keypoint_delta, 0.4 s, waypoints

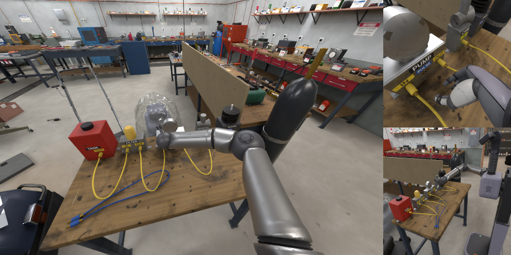R -114 525 467, -50 79 35, 83 34 43, 14, tips 13 21 105, 13 58 106, 5 37 62, -9 34 55. Base. Camera 615, 0 64 77, 100 0 0

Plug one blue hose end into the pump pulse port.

R427499452485498445460490464t500500500i500500500m500500500r500500500 B500500500
